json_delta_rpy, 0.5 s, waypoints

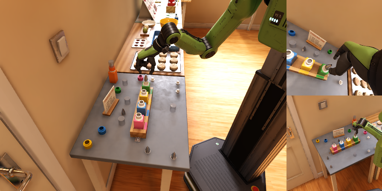R 465 -311 162, 0 0 -100, 78 -62 0, 23, tips 15 20 124, 15 73 125, 7 44 74, -10 40 66. Base. Camera 742 388 657, -27 -71 -65, -93 37 -2

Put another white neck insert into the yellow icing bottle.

{"arm": {"position": {"x": 0.1, "y": -0.3, "z": 2.0}, "rotation": {"roll": -0.1, "pitch": 0.1, "yaw": -0.1}, "thumb": {"thumb_x": 0.1, "thumb_y": 0.0, "thumb_z": 0.0}, "index": {"index_x": -0.3, "index_y": -0.7, "index_z": -0.1}, "middle": {"middle_x": 0.0, "middle_y": 0.1, "middle_z": 0.2}, "ring": {"ring_x": 0.0, "ring_y": 0.5, "ring_z": -0.2}}, "base": {"forward": 0.0, "left": 0.0, "turn_left": -1.2}}
